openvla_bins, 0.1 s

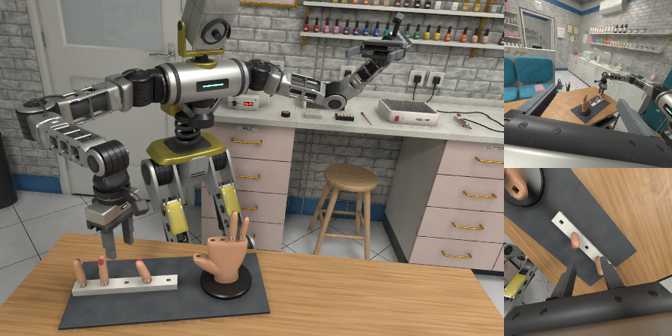R -286 168 796, -5 89 45, -38 39 -84, 45. L 319 -308 1002, -65 37 -67, -76 -27 59, 110. Base. Camera 651, 6 -89 -45

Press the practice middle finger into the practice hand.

118 130 127 130 100 114 103 128 128 128 128 128 128 255 128 128 128
